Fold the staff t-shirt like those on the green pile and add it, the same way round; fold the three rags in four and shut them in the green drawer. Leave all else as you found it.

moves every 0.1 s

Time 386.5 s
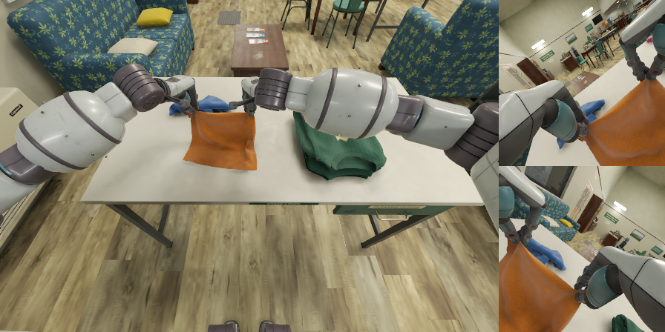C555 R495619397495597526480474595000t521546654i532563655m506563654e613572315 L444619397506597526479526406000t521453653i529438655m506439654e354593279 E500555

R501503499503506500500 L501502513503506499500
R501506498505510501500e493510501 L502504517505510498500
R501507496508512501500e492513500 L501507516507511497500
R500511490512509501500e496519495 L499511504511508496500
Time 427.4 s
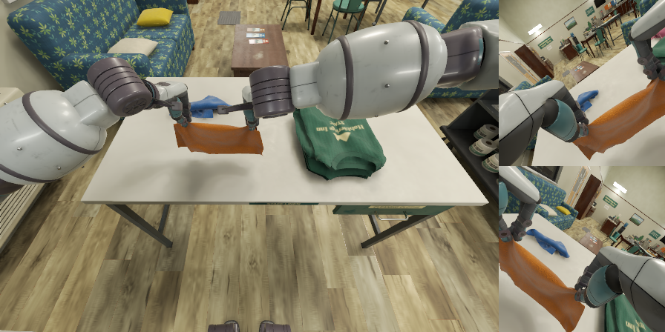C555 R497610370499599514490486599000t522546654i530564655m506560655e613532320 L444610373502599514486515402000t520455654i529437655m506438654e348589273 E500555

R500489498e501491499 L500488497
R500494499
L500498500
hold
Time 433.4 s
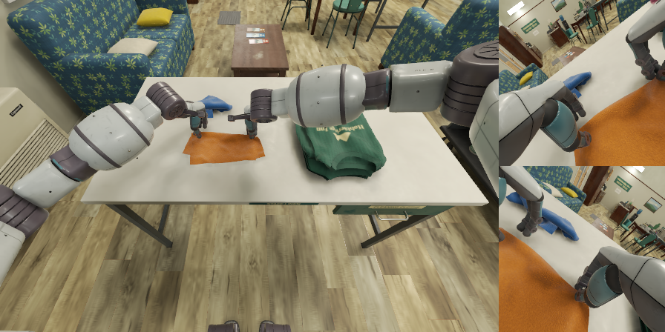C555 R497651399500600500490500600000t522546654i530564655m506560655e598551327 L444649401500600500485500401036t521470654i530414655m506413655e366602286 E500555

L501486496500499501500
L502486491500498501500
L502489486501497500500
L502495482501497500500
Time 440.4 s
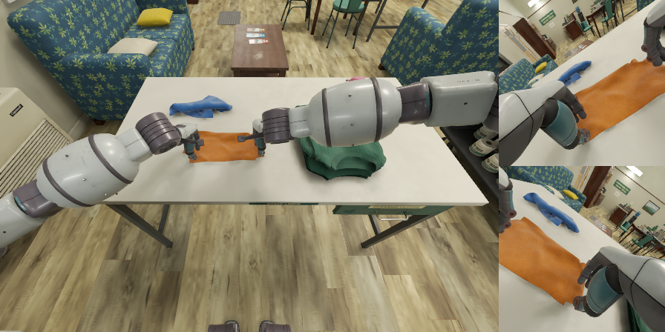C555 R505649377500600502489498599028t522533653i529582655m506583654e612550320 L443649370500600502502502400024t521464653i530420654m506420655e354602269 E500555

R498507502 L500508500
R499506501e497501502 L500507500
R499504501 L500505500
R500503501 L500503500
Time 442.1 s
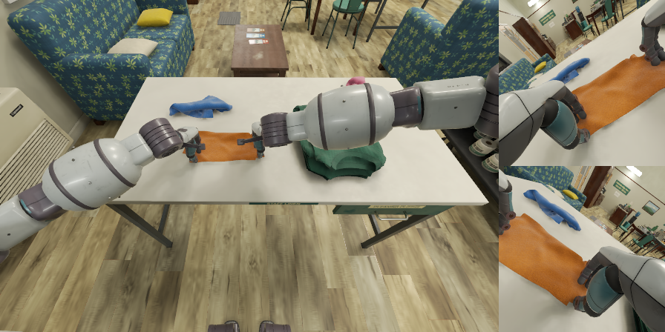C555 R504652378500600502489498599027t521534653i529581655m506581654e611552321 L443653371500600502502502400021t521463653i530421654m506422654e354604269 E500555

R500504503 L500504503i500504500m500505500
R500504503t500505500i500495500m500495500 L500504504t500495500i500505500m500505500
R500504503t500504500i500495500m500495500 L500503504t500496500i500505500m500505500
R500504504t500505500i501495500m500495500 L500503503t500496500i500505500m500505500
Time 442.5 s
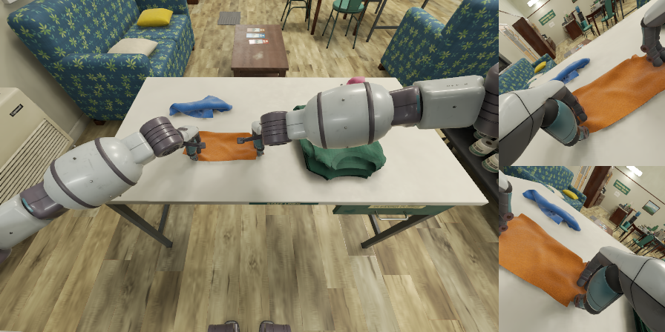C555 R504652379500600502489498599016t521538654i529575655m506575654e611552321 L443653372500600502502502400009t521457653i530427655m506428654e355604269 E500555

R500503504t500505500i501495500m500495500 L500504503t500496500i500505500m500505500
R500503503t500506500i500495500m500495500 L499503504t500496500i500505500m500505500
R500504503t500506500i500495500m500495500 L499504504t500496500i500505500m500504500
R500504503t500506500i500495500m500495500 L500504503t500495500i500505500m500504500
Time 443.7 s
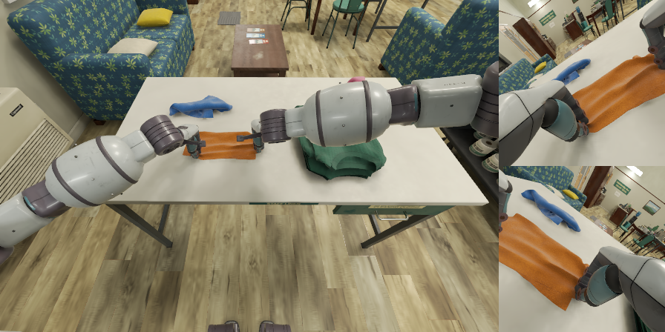C555 R504652381500600502489498599000t521548654i530561654m506562655e610552321 L443653373500600503502503400000t521454654i530435655m506436655e355604270 E500555

Lm500506497
hold
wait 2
R501499501 L499500501
R500494501 L499495502
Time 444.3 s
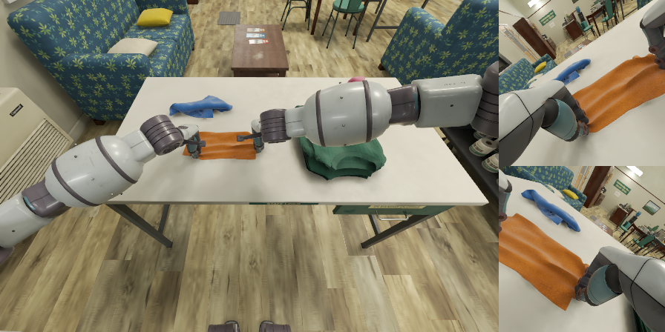C555 R504652381500600502489498599000t521548654i529560654m506562655e610552321 L443653373500600502502502400000t521454654i530435655m506436655e355604270 E500555

R499488503 L499488504
R499483503 L499482504t502478493
R499483502e500487501 L499482504
R499486501 L499485503
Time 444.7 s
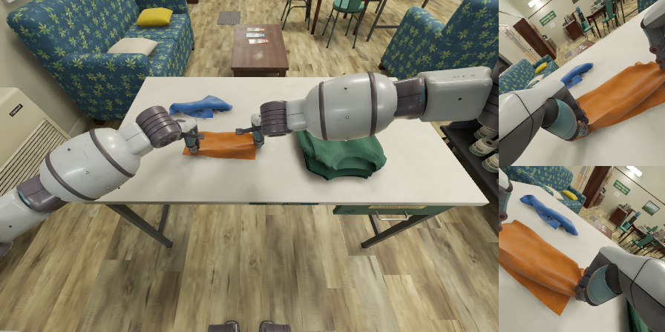C555 R504646382500600502489498599000t521548654i529560654m506562655e610549321 L442646375500600502502502400000t521453654i530435656m506437654e355602271 E500555

R499490501 L499489503m501506497
R500493502 L499493502
R500496501 L500496501
hold
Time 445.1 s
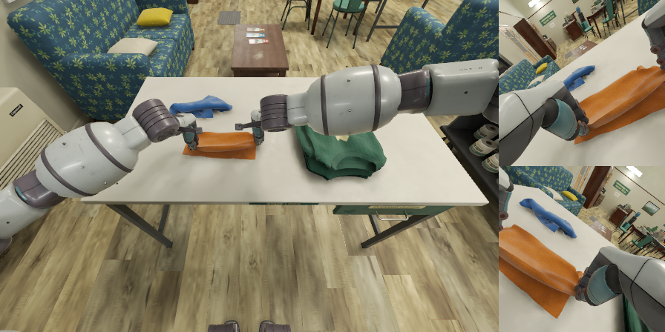C555 R503642382500600502489498599000t521548654i529560654m506562655e611546321 L442643375500600502502502400000t521453654i530435656m506437654e355601272 E500555

hold
R500501500
hold
hold
R500501500
hold
R500501500
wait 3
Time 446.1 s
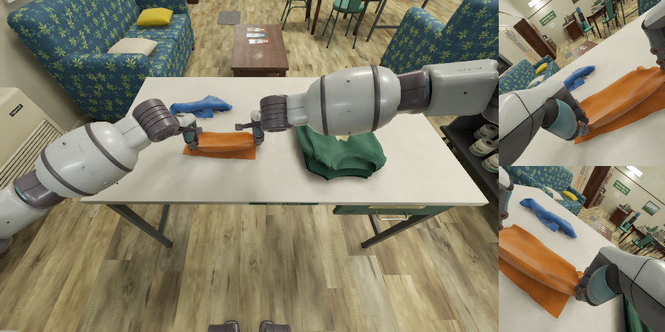C555 R503643382500600502489498599000t521548654i529560654m506562655e611547321 L442643375500600502502502400000t521453654i530435656m506437654e355601273 E500555

R498497500 L498497504
R495493502 L495493508500502500500
R493489504500501500500 L493489513500503500500
R493487506500502500500 L492488516500503500500
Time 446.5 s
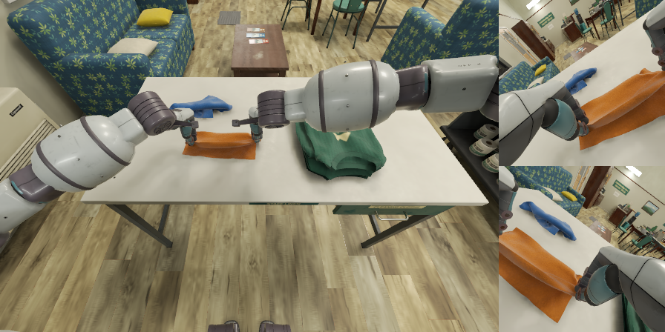C555 R501639383500600502490498599000t521548654i529560654m506562655e609546322 L440639380500600502499502400000t521453654i530435656m506437654e355599274 E500555

R493486508500503500500e492491505 L493487517500504500500
R494487510 L494487518501504500500
R495487513501502500500 L495488519501504500500
R497488514500503500500 L496489520500504500500e501491511
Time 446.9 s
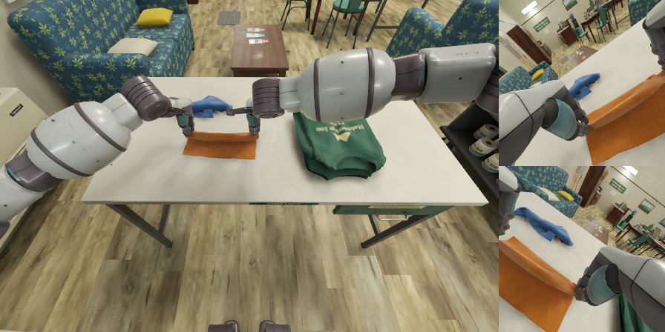C555 R499634388500600503493497600000t521548654i529560654m506561655e606543324 L438634388500600503493503400000t521453654i530435656m506437654e355597278 E500555

R497488515500503500500 L497488520500504500500
R498490516 L497489521500504500500
R499491517500501499500e493493504 L498490521500504500500
R500491516501502500500e494493503 L499491518
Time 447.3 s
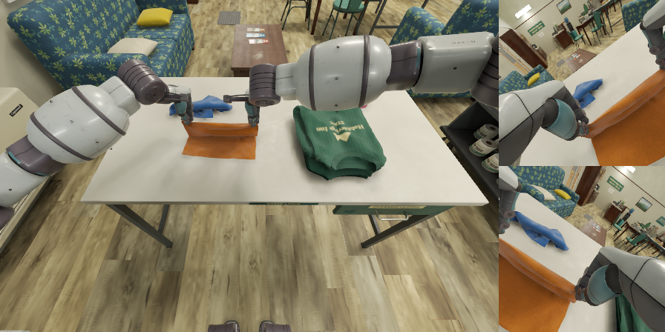C555 R498629395500600502496498600000t521548654i529560654m506562655e603540325 L437629396500600502487502401000t521453654i530435656m506437654e357593283 E500555

R500498503 L500499504501501500500
R500507488 L500508489
R499513480 L499513480
R498512480 L498512480
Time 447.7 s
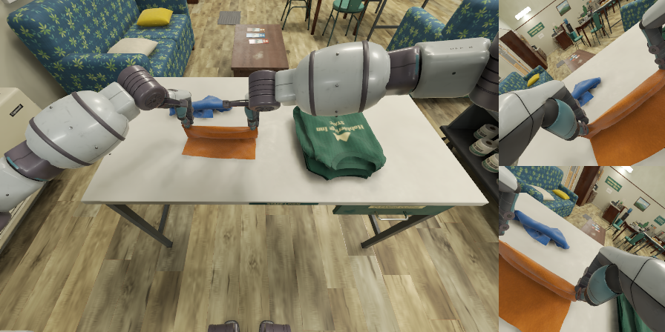C555 R498632391500600503497497600000t521548654i529560654m506561655e604542325 L436633392500600503487503401000t521453654i530435656m506437654e356594281 E500555

R498514481e502506499 L498513481
R499516481e500504500 L499516482
R499516483499500499500e500507500 L499517484
R499516484e501511499 L499517484
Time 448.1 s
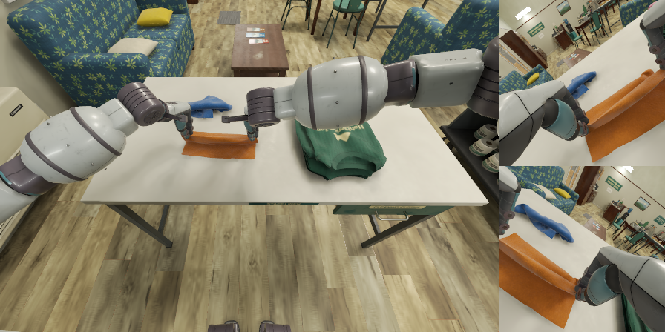C555 R497639383500600503497497600000t521548654i529560654m506561655e604545325 L436639385500600503487503401000t521453655i530435656m506437654e353596275 E500555

R499516487e501511499 L499516486
R500515489e500509499 L499514489
R500511492e501507499 L499511492
R500507494e500504500 L499508495
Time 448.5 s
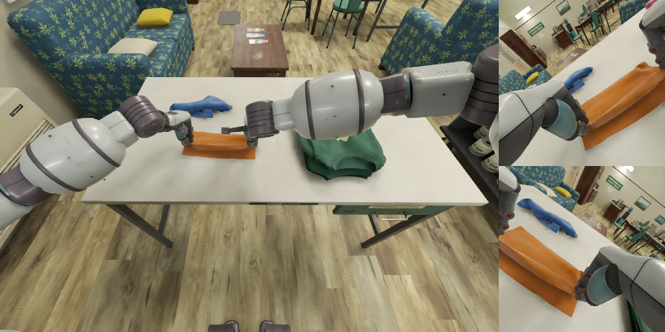C555 R497644379500600503497497600000t521548654i529560654m506561655e604549325 L436645380500600503487503401000t521453655i530435656m506437654e351597270 E500555

R500505497e500502500 L500505497499500500500
hold
hold
R500502499
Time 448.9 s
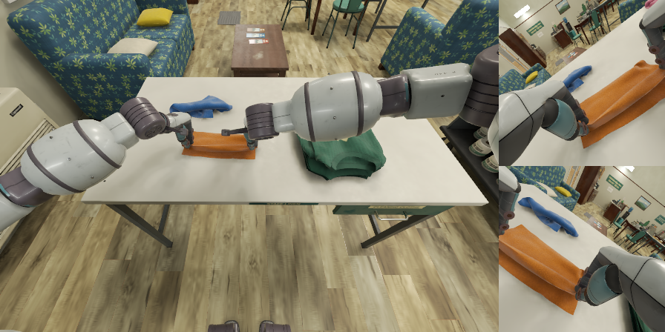C555 R497645378500600502497498600000t521548654i529560654m506561655e604549325 L436646380500600503487503401000t521453655i530435656m506437654e351597270 E500555

hold
R500500500
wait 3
R500499500
hold
hold
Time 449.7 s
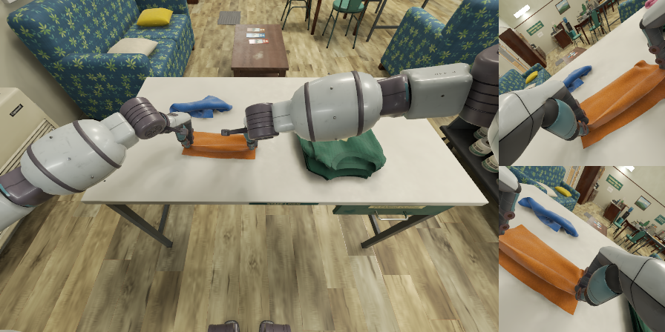C555 R497645378500600502497498600000t521548654i529560654m506561655e604549325 L436645380500600503487503401000t521453654i530435656m506437654e351597270 E500555

hold
R500501498 L499501498
R500503496500500501500 L499503496
R500505494 L499505494500501499500
R500507494 L500506494
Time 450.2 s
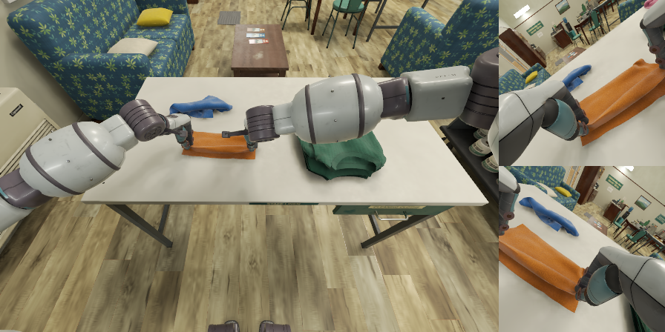C555 R497646377499600502497498600000t521548654i529560654m506561655e605551324 L435647378501600503486503401000t521453654i530435656m506437654e350597269 E500555

R500508498 L500508498
R500509503 L500509503
R500509507 L500509507
R501508508e497501502 L501508508
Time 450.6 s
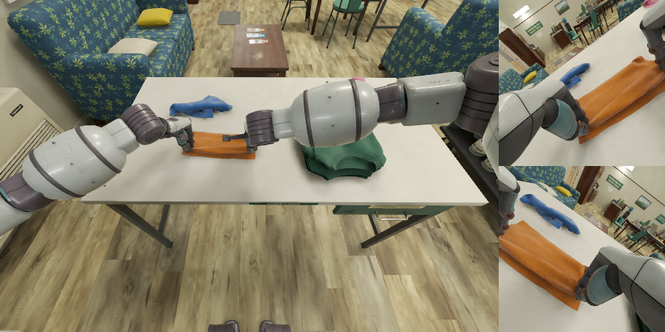C555 R497649377500600502497498600000t521548654i529560654m506561655e604553324 L435650379501600502486503401000t521453655i530435656m506437654e351598268 E500555

R501506507 L501506507
R500504507 L500505506
R500503506 L500502506
R501502504 L501502504
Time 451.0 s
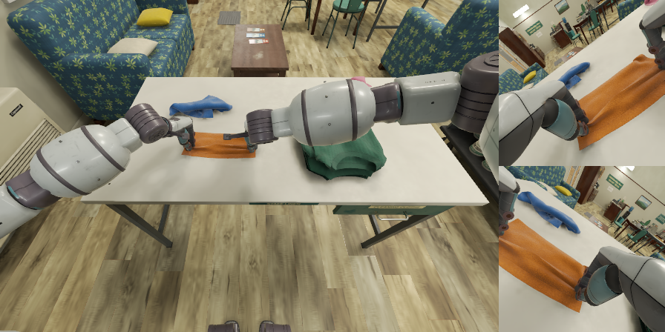C555 R497651380500600502497498600000t521548654i529560654m506561655e603553325 L436652382501600502486502401000t521453655i530435656m506437655e352600270 E500555

hold
hold
hold
hold
R500501499t502517494i500493497m500497497 Lt502482494i499511496m500503498
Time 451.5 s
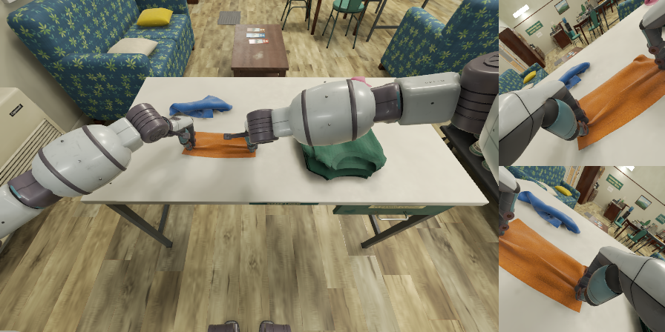C555 R497651380499600502497498600000t521548654i529560654m506561655e603553325 L436652382501600502486503401000t521453655i530435656m506437655e353600270 E500555

R499501498t501503497i500506501m500508499 L499501498t501496497i500498499m499493500
R499501497t501492499i500518502m500517500 L499501497t500510499i500492499m499484501
R500500497t501489499i501522501m500515500 L500500497t500515499i500484500m500487499
R500500497t501485500i500522499m500513500 L500499497t500516500i500483500m500486500
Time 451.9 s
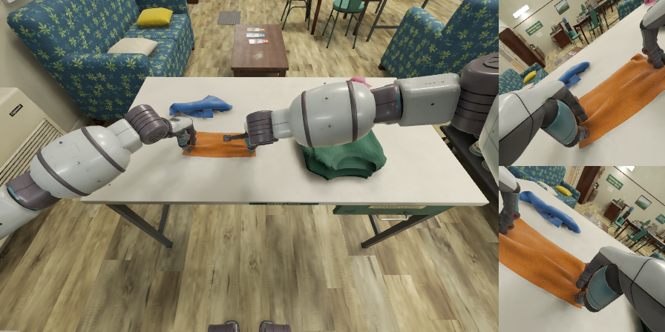C555 R497651379499600502497498600015t522541653i530576655m506577654e603554325 L436652381501600503486503401019t521463653i530424655m506423654e352600269 E500555

R500500498t500490500i500515498m500508500 L500500497t500508500
R500500497i500505499 L500500497i500496499m500495500
R500500497i500499500 L500500497m500499500
R499500497i500498501 L500500497
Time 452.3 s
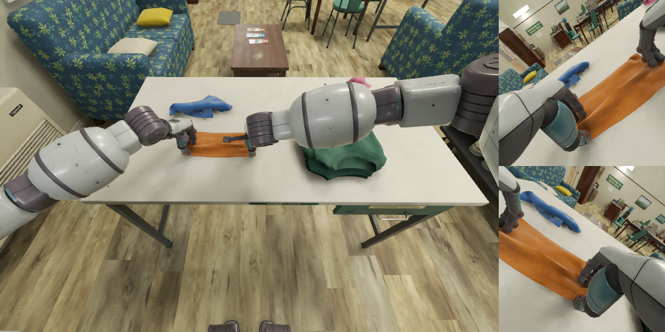C555 R497652378500600502497498600030t522533653i530584654m506583655e604554324 L435652379501600503486503401031t521468653i530417654m506416654e352599268 E500555

R499500498 L500501497
R500500497 L500500498
R500500497 L500500498
hold
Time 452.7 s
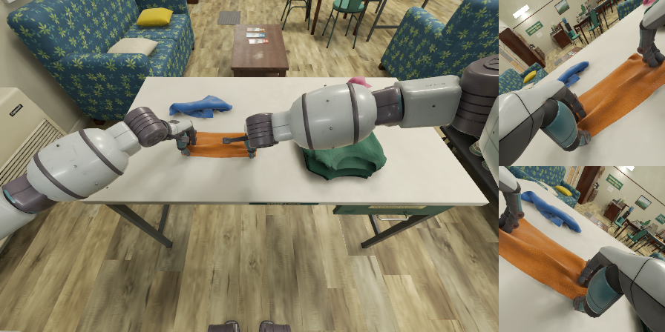C555 R497651377499600502497498600030t522533653i530584655m506583655e604554324 L436652379501600503486503401031t521468653i530417654m506417654e351599268 E500555

hold
hold
R500495499 L499495499e498495501
R500490499 L499489498e496493501
R500483498e502487500 L500483497501499501500e496492501
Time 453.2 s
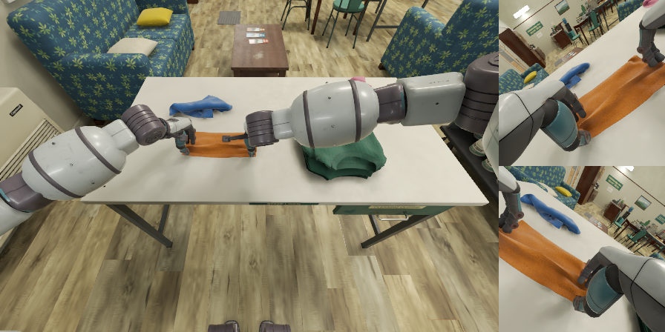C555 R497649376499600503497497600030t522533653i530584655m506583655e604553324 L435649378501600503486503401031t521468653i530417654m506417654e350598268 E500555

R500481496e502486500 L500481496
R500477498e503485500 L500477497
R500479497e503487500 L500479497
R499481497 L500480498
